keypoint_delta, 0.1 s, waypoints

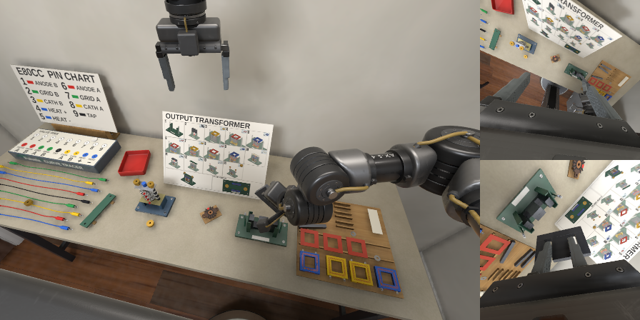R 97 542 325, -17 82 55, -74 -48 47, 32. L -92 235 439, 0 100 0, 100 0 4, 110. Base. Camera 734, 0 74 67, 100 0 0

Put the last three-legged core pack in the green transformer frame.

R466505492535498491538531469 L500500499499499499499499501 B501500500
